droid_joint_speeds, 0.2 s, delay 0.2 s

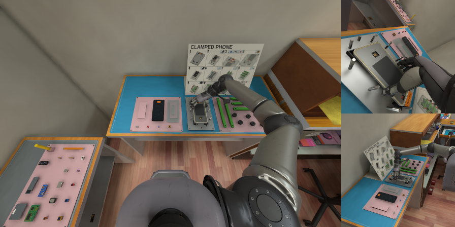R joints 75 50 92 72 -58 -73 -82, 507 -174 32, -6 0 -100, -11 99 1, 71, tips 13 -3 105, 18 81 105, 3 80 105, -10 78 102. Torso joints 831. Base. Head 0 59. Camera 119 -2 603, 51 0 -86, 0 -100 0

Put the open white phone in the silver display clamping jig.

[-0.02, -0.01, -0.02, -0.02, 0.01, 0.02, -0.03, 0.31, -0.002, -0.062, -0.004, 0.000, 0.037, -0.005, 0.000, 0.017, 0.000, 0.000, 0.006, -0.002, 0.000, 0.000, 0.000, 0.00, 0.00, 0.00]
